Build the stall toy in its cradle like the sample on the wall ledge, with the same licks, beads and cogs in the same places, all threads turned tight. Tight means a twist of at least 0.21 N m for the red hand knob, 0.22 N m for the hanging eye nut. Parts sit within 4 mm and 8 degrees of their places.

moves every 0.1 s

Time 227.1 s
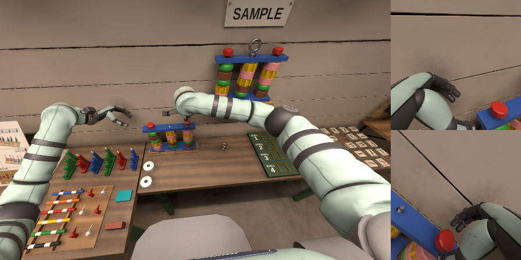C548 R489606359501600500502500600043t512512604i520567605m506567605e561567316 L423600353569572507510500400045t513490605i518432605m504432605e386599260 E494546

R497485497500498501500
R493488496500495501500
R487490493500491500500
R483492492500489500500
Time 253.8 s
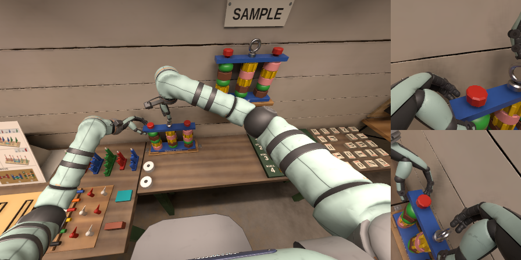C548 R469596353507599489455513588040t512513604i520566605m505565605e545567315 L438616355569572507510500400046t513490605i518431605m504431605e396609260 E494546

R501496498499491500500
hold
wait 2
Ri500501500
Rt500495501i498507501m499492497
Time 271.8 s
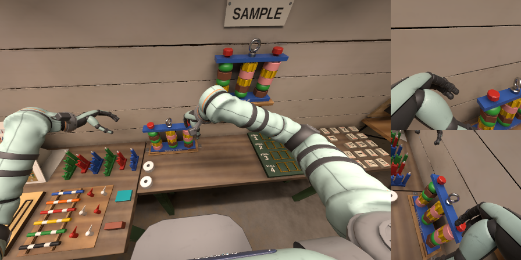C548 R495596332500600500441500581041t513503604i513576606m505536562e577579309 L416595340569572507510500400060t513497605i518425606m503424605e379597248 E494546

hold
hold
hold
hold
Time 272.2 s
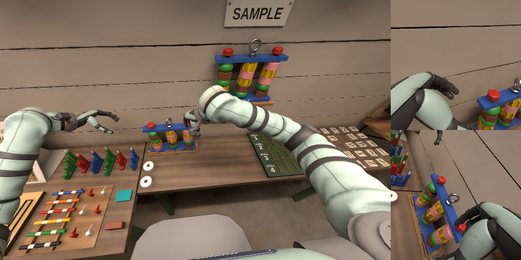C548 R495596332500600500441500581041t513503604i513576606m505536562e577579309 L416596340569572507510500400060t513497605i518425606m503424605e379597248 E494546

hold
hold
hold
hold
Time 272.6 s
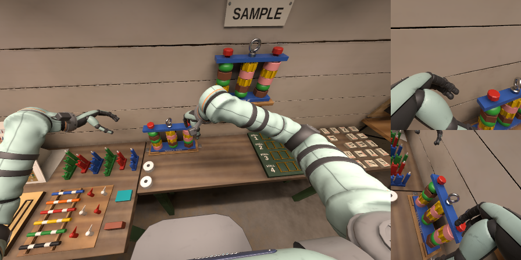C548 R495596332500600500441500581041t513503604i513576606m505536562e577579309 L416596340569572507510500400060t513497605i518425606m503424605e379597248 E494546

done
